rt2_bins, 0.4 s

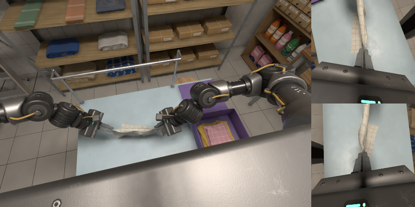R 344 -72 160, 12 53 -84, 96 14 23, 2. L 383 148 161, -7 -55 -83, -86 45 -22, 2. Base. Head -12 60. Camera 116 -14 796, 49 -10 -87, -21 -98 0

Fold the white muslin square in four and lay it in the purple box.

0 109 131 110 125 126 131 246 109 132 110 130 125 124 243 128 128 128 128 128
